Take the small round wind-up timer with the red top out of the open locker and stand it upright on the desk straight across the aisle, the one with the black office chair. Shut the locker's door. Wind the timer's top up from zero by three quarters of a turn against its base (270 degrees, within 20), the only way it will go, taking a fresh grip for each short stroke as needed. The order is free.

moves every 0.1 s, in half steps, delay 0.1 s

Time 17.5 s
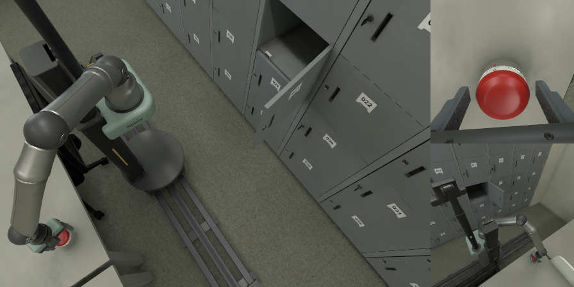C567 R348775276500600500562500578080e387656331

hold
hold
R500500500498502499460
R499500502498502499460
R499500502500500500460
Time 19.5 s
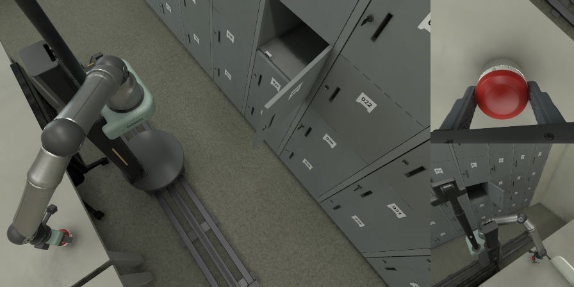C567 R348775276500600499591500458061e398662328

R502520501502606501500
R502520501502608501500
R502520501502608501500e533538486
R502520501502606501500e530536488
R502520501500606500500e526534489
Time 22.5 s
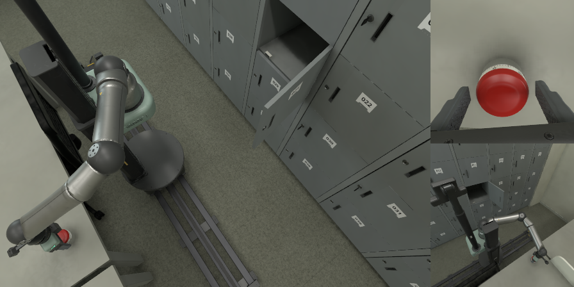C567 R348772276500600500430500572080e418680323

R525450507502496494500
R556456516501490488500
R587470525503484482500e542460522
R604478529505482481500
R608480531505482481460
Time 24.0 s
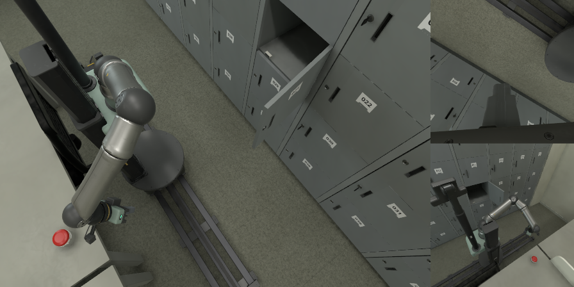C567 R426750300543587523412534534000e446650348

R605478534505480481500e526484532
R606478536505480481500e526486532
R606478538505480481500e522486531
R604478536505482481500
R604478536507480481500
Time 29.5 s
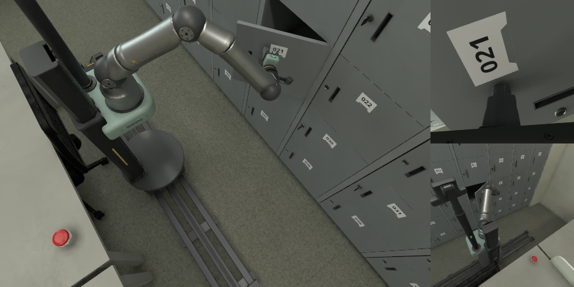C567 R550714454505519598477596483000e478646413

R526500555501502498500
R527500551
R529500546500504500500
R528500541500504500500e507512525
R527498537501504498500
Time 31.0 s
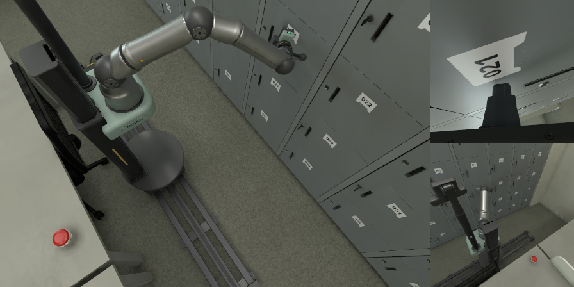C567 R569714480512518598478596485000e484656424

R503500503
hold
hold
R494498492
R482498476500502500540
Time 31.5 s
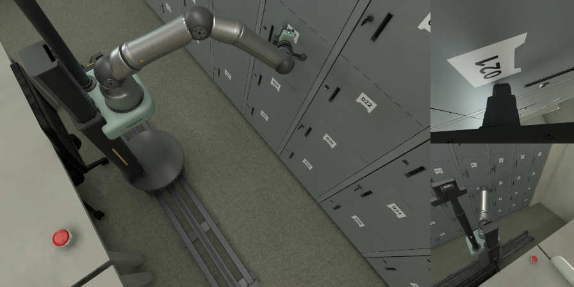C567 R568714479512518598478596485000e484656423

R460496451500502500540
R444494432500500500540
R438492424500500500540e472456475
R438494426500500500540
R445494439500498500540
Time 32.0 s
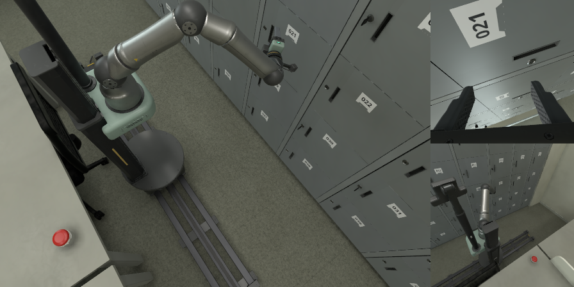C567 R554712462514518597478596485080e477644417

R458494451500498500530
R477498473
hold
hold
R500500500
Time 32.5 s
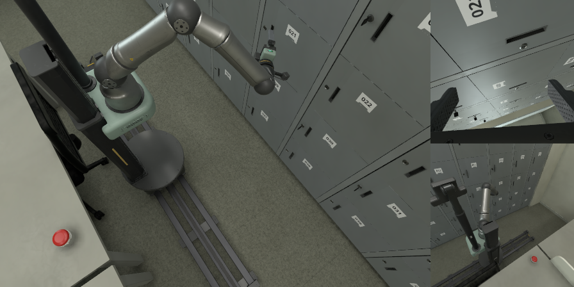C567 R548712455513518598478596485110e475641414

hold
hold
hold
hold
hold
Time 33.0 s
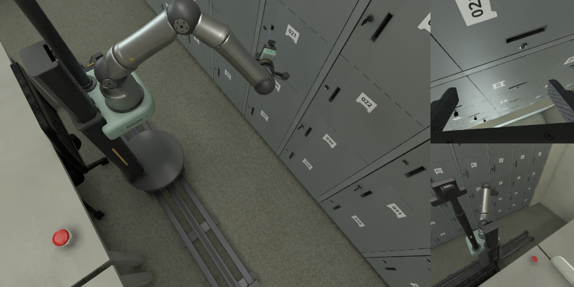C567 R548712455513518598478596485110e475641414

hold
hold
hold
hold
hold
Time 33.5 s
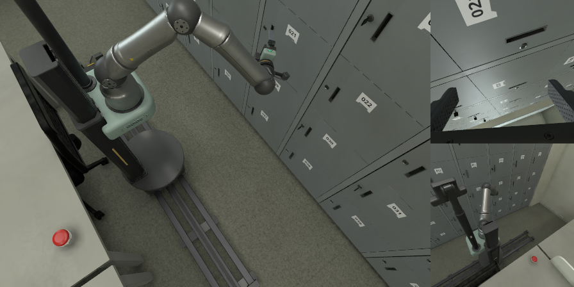C567 R548712455513518598478596485110e475641414

hold
hold
hold
hold
hold
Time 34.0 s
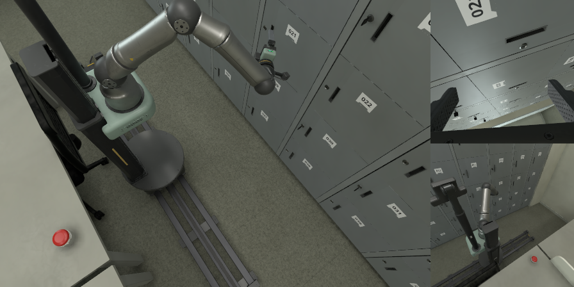C567 R548712455513518598478596485110e475641414

done
